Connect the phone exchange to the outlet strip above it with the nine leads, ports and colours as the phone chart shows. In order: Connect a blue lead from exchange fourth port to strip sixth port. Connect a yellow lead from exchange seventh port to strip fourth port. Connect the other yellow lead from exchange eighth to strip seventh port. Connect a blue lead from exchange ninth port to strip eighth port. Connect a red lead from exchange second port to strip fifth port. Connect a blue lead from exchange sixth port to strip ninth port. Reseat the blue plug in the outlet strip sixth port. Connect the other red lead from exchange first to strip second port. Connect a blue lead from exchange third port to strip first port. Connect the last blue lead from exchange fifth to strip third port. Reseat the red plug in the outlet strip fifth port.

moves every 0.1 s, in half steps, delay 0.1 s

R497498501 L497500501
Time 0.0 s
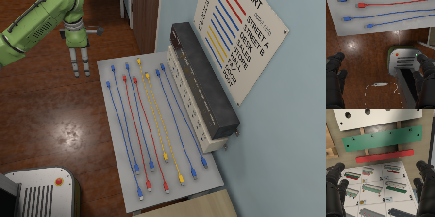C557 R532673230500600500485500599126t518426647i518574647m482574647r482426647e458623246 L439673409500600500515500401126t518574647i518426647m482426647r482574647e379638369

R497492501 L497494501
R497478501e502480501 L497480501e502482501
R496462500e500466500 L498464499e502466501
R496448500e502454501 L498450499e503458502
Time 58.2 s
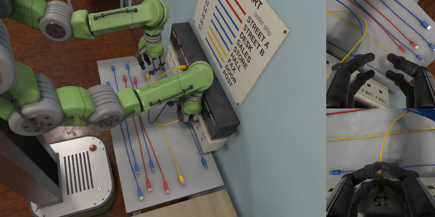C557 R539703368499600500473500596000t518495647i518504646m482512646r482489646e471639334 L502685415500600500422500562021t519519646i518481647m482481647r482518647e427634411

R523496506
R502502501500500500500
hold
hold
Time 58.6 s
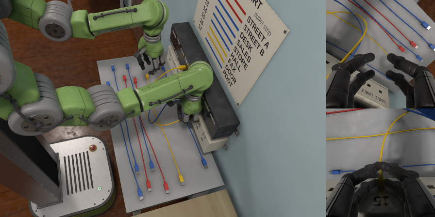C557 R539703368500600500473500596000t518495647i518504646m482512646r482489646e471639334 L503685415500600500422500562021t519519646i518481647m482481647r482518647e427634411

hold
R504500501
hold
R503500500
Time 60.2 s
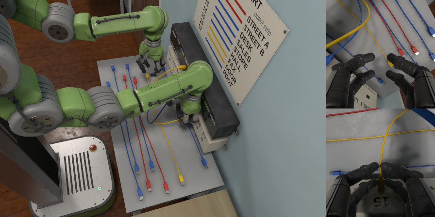C557 R538702368499600500473500596008t518486646i518511645m482515646r482485646e469640333 L503695420499600500409499541021t519519646i518481647m482481647r482518647e426636412

R459476472500512500500i500502500m500501500r500498500 L495546525500464497500
R471494463500524500500 L497544526500464497500
R488510457499532502500i500499500r500501500 L498544524501466498500
R500520456499536502500 L500546526501466498500
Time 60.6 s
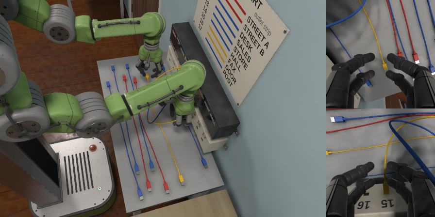C557 R531698363500600500482500598021t518481647i518519646m482519647r482480646e462642329 L502705425500600500401500515021t519519646i518481647m482481647r482518647e426639413

R503522458499538502500 L500546526501464498500
R503522464500538500500 L496546527500464500500
R502520466500536500500 L496542527500466500500
R501522464500536500500 L498536522501472498500
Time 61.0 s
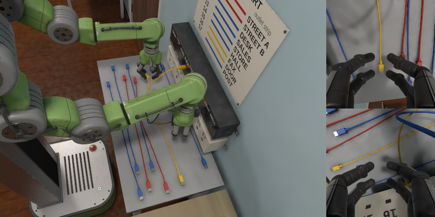C557 R532702354499600500509500600021t518481647i518519647m482519647r482481647e461644326 L503715431499600500401499489021t519519646i518481647m482481647r482518647e428641415

R502520466500538500500 L499526517501478498500
R502520466500538500500 L498514509501488498500
R502520463498536499500
R500522462498536499500
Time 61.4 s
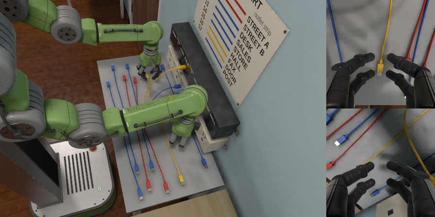C557 R532707347498600501536500593021t518481647i518519647m482519647r482481647e460646324 L502721435499600500404499473021t519519646i518481647m482481647r482518647e430642416

R499522463500536500500
R500520462500536500500
R500518462500538500500
R500518459498538499500
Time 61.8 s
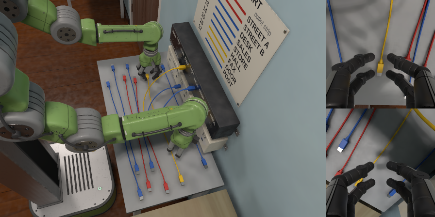C557 R533713338498600501562500579021t518481647i518518647m482519647r482481647e458648320 L502721435500600501404500473021t519519646i518481647m482481647r482518647e429642416

R500518459498536499500
R500520459500536500500
R502518460500538500500
R503518458498538499500
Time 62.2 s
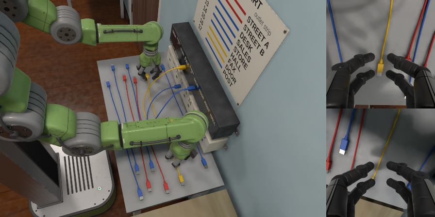C557 R533716331499600501579500562021t518481647i518518647m482519647r482481647e458649319 L502721435500600501404500473021t519519646i518481647m482481647r482518647e429642416

R502518460500534497500
R501516464500528500500
R500510474500522500500
R500504487498512499500
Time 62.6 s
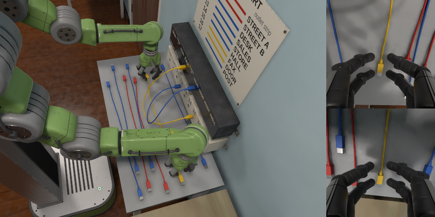C557 R534720322499600502592500539021t518481647i518518647m482519647r482481647e458650316 L502721435500600501404500473021t519519646i518481647m482481647r482518647e429642416

hold
hold
R498498499500500500500
hold
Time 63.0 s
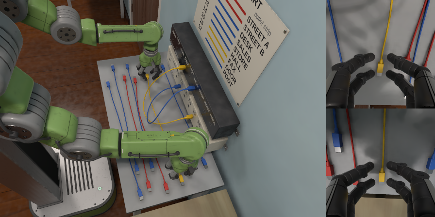C557 R534721321500600501594500535021t518481647i518518647m482519647r482481647e458650316 L502721435500600501404500473021t519519646i518481647m482481647r482518647e429642416

R500504500500504500500 L497504500498504499500
R503512503498512499500 L496512499498510499500
R503518503498514499500 L496518499498514499500
R503518503498510499500 L496522499500510500500
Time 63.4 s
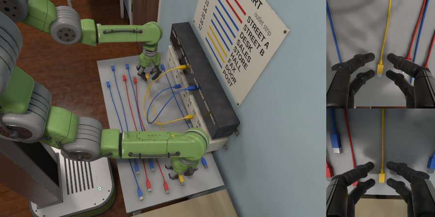C557 R535722321500600501595500532021t518481647i518518647m482519647r482481647e458650316 L502722435500600500403500476021t519519646i518481647m482481647r482518647e429642416

R502520501500506500500 L497522500500506500500
R500518500 L500518500
R498516499 L497516500
R497512500 L497514500
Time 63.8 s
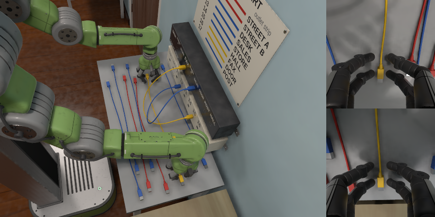C557 R536727321500600500596500526021t518481647i518518647m482519647r482481647e460650316 L502727435500600500402500482021t519519646i518481647m482481647r482518647e430643416

R497508500 L497508500
hold
L498502499
hold
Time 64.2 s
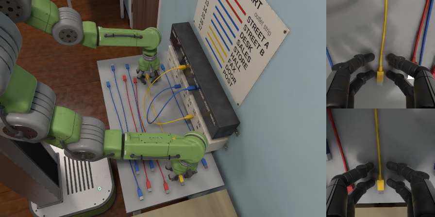C557 R536728321500600500596500526021t518481647i518518647m482519646r482481647e460650316 L502729435500600500402500482021t519519646i518481647m482482647r482518647e430643416

Lr500501500
Rt500506500i500495500m500495500r500505500 Lt500495500i500505500m500505500r500495500
hold
Rt500506500i500495500 Lm500505500
Rt500506500i500495500m500495500r500505500 Lt500495500i500505500m500505500r500495500
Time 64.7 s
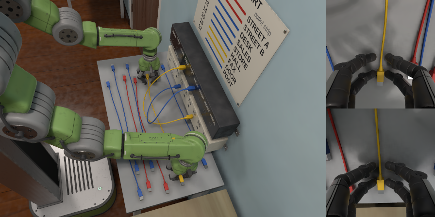C557 R536728321500600500596500526011t518487647i518514647m482515646r482485647e460650316 L502729435500600500402500482012t519514646i518486647m482485647r482514647e430643416

Rt500506500i500495500m500495500r500505500 Li500505500m500505500r500495500
Rt500506500i500495500m500499500r500501500 Lt500495500i500505500m500501500r500499500
Rt500506500i500495500m500501500r500500499 Lt500495500i500505500m500500499r500500499
Rt500506500i500495500 Lt500495500i500505500m500500499
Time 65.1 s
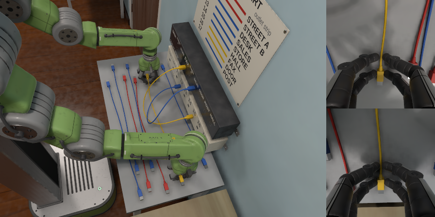C557 R536728321500600500596500526001t518492647i518510647m482514647r482486647e460650316 L502728435500600500402500482003t519509646i518490647m482486647r482514647e430643416

Rt500506500i500494500 Lt500495500i500505500
Rt500507499i500493499 Lt500495500i500506500
Rt500509496i500488495m500490497r500508498 Lt500494499i500507499r500501500
Rt500522487i500470483m500472486r500526488 Lt500492496i500510495m500508497r500493497
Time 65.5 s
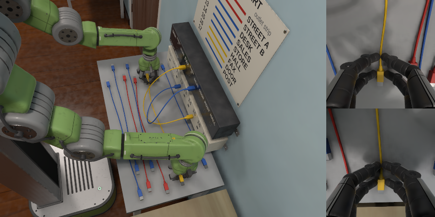C557 R535728321500600501596500526000t518494649i518510649m482515647r482486646e460650316 L502728435501600500402500482000t519507648i518492648m482486647r482514646e430643416

Rt500533478i500457468m500458473r500540475 Lt500479489i500528484m500526488r500474488
Rt500536475i500453463m500456468r500542470 Lt500469479i500542469m500539475r500460475
Rt500533476i500456464 Lt500466476i500546463m500542469r500457470
Ri500457465 Li500543465m500542470
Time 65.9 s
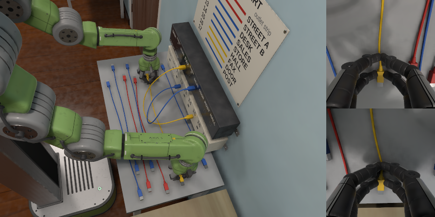C557 R536728321500600501596500526000t518497647i518506646m482512646r482489645e460650316 L502729435500600500402500482000t519503646i518495646m482488646r482512645e430643416

Lt500470478i500542466r500459471
hold
hold
R497484500 L498484499
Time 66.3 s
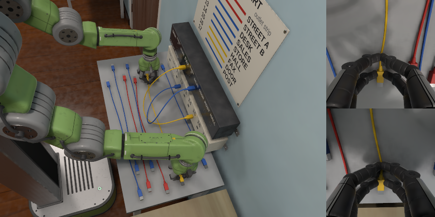C557 R536728321500600501596500526000t518497647i518506646m482512646r482489645e460650316 L502729435500600500402500482000t519504646i518495646m482488645r482511645e430643416

R496466502498498499500 L497464495500502500500
R492446504498492499500 L487442484500508500500
R485440503500484500500 L471432469500518500500
R482450503500474500500 L460434454500528500500
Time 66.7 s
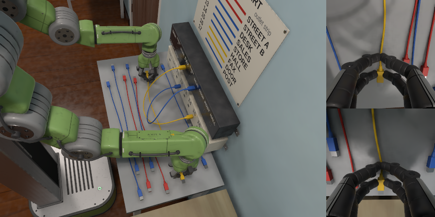C557 R535721321500600500595500530000t518497647i518506646m482512646r482489645e458650316 L501720432500600500401500486000t519504646i518495646m482488645r482511645e427642415

R477470502500468500500 L454446442500536500500
R480486502502466501500 L458452438499540502500
R484490500499466502500 L466452437500540503500
R488490498499464502500 L478448436499540502500
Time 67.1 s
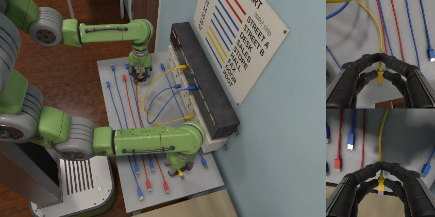C557 R530714322500600500584500554000t518497647i518506646m482512646r482489645e453650316 L491707419501600500401501515000t519504646i518495646m482488645r482511645e414640411

R490490497500464500500 L487444433499540502500e491492492
R493488497500464500500 L498440429499540502500
R493484497500464500500 L510440428499540502500
R495484496500464500500 L520442428499540502500
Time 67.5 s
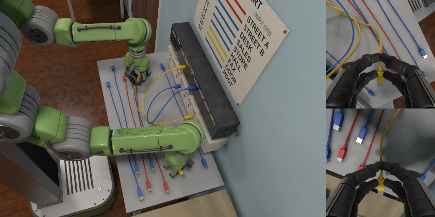C557 R529712321500600500569500572000t518496647i518506646m482512646r482489645e452650316 L490697406501600500408501539000t519504646i518495646m482488645r482511645e412639409

R497484495500464500500 L528444427499540502500
R498484493500464500500 L534448427499540502500
R498484493500464500500 L541450427499540502500
R499482494500464500500 L546452427499540502500
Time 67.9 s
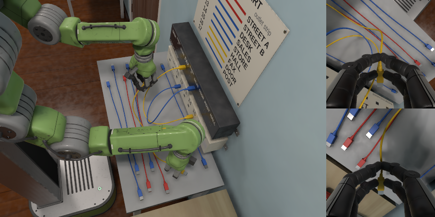C557 R529709320500600500548499588000t518496647i518506646m482512646r482489645e451649316 L497685391500600500423500564000t519504646i518495646m482488645r482511645e420634407

R501482493499462502500 L551456428499540502500
R499482492499462502500 L554460430498540499500
R498484493500462500500 L559462434498538499500
R498482493500462500500 L563468441498536499500
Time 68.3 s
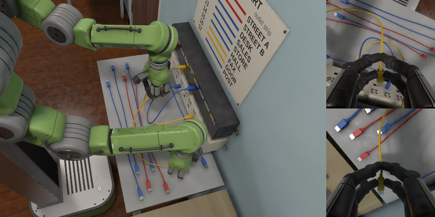C557 R529705318500600500518500598000t518496647i518506646m482512646r482489645e452648316 L510676374499600500448499586000t519504646i518495646m482488645r482511645e438627398

R499482494500462500500 L570476449498536499500
R501482496500462500500 L574488462498532499500
R501484496500464500500 L576496479500524497500
R498488496500472500500 L562500494500514497500
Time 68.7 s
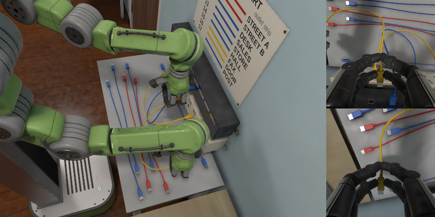C557 R529702317500600500494500600000t518496647i518506646m482512646r482489645e452647315 L524673366498600500467499595000t519504646i518495646m482488645r482511645e451621393

R497490497500480500500 L543500501498508496500
L522500505
R497496500 Le506506502
Re504496501
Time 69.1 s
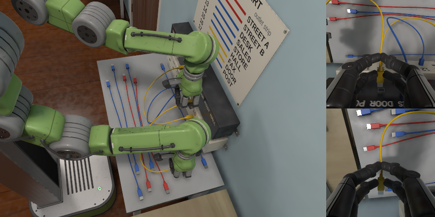C557 R529701316500600500482500598000t518496647i518506646m482512646r482489645e452646315 L532673366500600500473500596000t519504646i518495646m482488645r482511645e460618391

hold
hold
hold
hold
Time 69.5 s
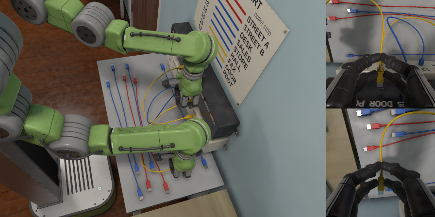C557 R529701316500600500482500598000t518496647i518506646m482512646r482489645e452645315 L532673366500600500472500596000t519504646i518495646m482488645r482511645e459618391

hold
R497496503 L495496503
hold
hold
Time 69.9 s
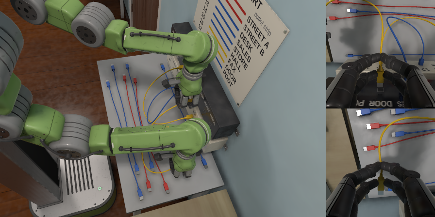C557 R529701317500600500482500598000t518496647i518506646m482512646r482489645e452645315 L532673366500600500472500596000t519504646i518495646m482488645r482511645e459618391

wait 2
L499500502
R497498500 L503500503
L506500505
L506500505
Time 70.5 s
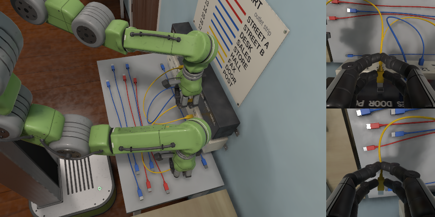C557 R529701317500600500482500598000t518496647i518506646m482512646r482489645e452645315 L533673366500600500472500596000t519504646i518495646m482488645r482511645e459618391

L506502505
L508500506
L509498505
L506498505
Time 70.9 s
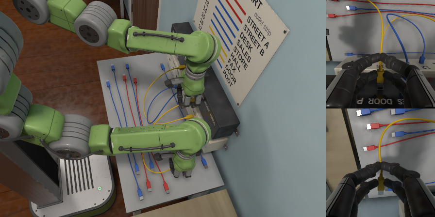C557 R529701316500600500482500598000t518496647i518506646m482512646r482489645e452645315 L535674367500600500472500596000t519504646i518495646m482488645r482511645e462617391

L505496504500500500500
L505494504
L507494503
L511496506
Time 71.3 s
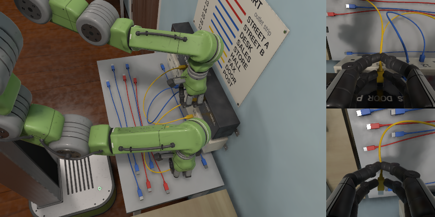C557 R529701316500600500482500598000t518496648i518506646m482512646r482489645e452645315 L536673367499600500472500596000t519504646i518495646m482488645r482511645e463616391

L513496506
L512496504
L513496506
hold
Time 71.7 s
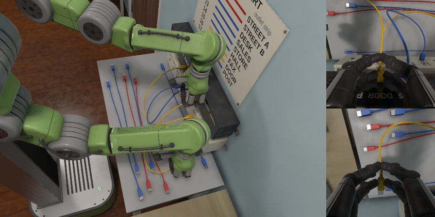C557 R529700316500600500482500598000t518496648i518506646m482512646r482489645e453645315 L537673368499600500473500596000t519504646i518495646m482489645r482512645e465615391

L513496506
L515496507
L517496508
L515498507
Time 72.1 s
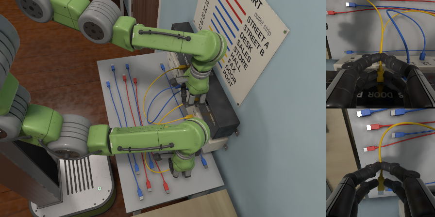C557 R529700316500600500482500598000t518496648i518506646m482512646r482489645e453645315 L539673368499600500473500596000t519504646i518495646m482489645r482512645e466614391

hold
L500498503
hold
hold
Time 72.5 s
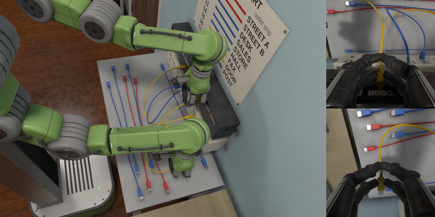C557 R529700316500600500482500598000t518496648i518506646m482512646r482489645e453645315 L539673368499600500472500596000t519504646i518495646m482488645r482511645e466614391

L500498503500500500500
hold
hold
L499498502
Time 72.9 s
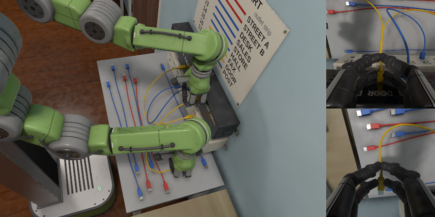C557 R529701316500600500482500598000t518496648i518506646m482512646r482489645e453645315 L539673368499600500473500596000t519504646i518495646m482489645r482511645e466614391

L496498502
L494498501
L490498500
hold
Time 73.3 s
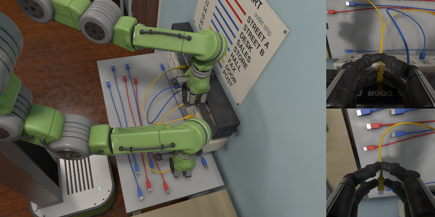C557 R530701316500600500482500598000t518496648i518506646m482512646r482489645e453645315 L538673368499600500473500596000t519504646i518495646m482489645r482511645e465615391

hold
hold
hold
L493496499i500542466m500541471r500459472
Lt499478485i500533476m500534479r500467480
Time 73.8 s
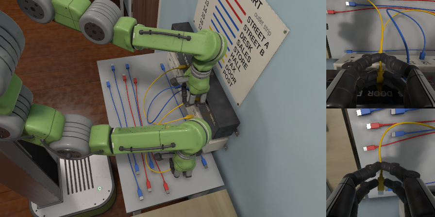C557 R530701316500600500482500598000t518496648i518506646m482512646r482489645e452645315 L538673368499600500472500596000t519504646i518495646m482488645r482511645e464615391

L493494499t499497495i500510492m500514493r500487494
L493490499t499512500i500490499m500496500r500504500
L487484497t500515501i500486501m500493501r500507501
L477478497i500487502m500493501r500508501
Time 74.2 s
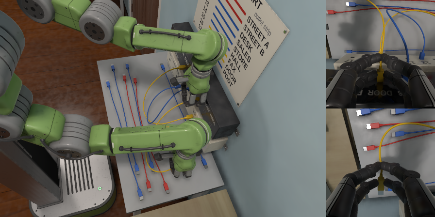C557 R529701316500600500482500598000t518496648i518506646m482512646r482489645e452645315 L538672368499600500472500596001t518510645i518493644m482486646r482514646e464614391

L457472496498498499500t500506501i500492502
R498498506 L439470499500494500500m500498501r500502501
R503500528500498500500 L425482519501484498500
R507502552500496500500 L422498542503474497500m500501500r500499500
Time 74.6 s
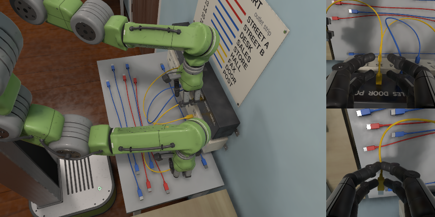C557 R529701317500600500482499598000t518496648i518506646m482512646r482489645e452645315 L530667367500600500471500596021t518519647i518482647m482481647r482520647e457616392

R508502576498494499500 L427512559501468496500
R505504592498494499500 L437516565501464496500
R497504598500492500500 L449520567501462496500
R492504596501492498500 L457522566500462497500
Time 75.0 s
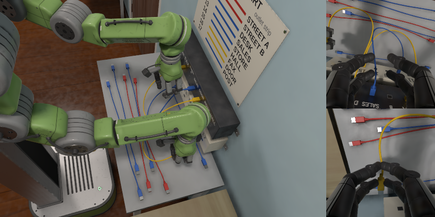C557 R531702334500600499478501598000t518496648i518506646m482512646r482489645e456645320 L514669379505600501448502585021t518519647i518482647m482481647r482519647e437624400

R501506588501492498500 L464526566500464497500
R514504578e516496515 L470524566500466497500e460526524
R524502553503498500500 L477520554500470497500
R526498529502498501500 L484516541500478497500
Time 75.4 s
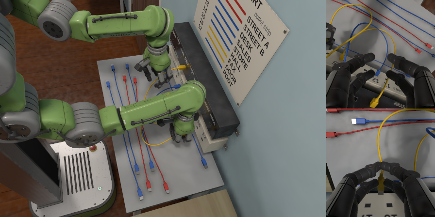C557 R532703351500600499473501596000t518496648i518506646m482512646r482489645e461644326 L508674393508600501428504569021t518519647i518482647m482481647r482519647e428629405

R517496511 L491508521500488500500
L495502506
R497500497501500498500
hold
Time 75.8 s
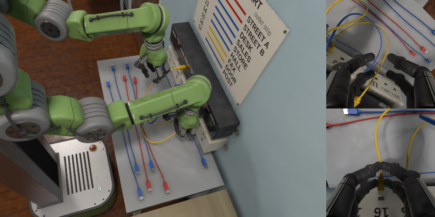C557 R536703354499600500473500596000t518496648i518506646m482512646r482489645e463643327 L506675397508600502423505563021t518519647i518482647m482481647r482519647e427629406

R498498499
hold
hold
Ri500457466
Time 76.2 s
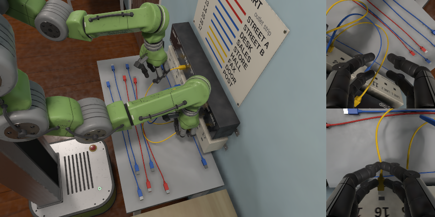C557 R536703354500600500473500596000t518496648i518506646m482512646r482489645e463643327 L506675397508600502423505564021t518519647i518482647m482481647r482519647e427629406

L498500499
hold
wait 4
R502500501
R507500503
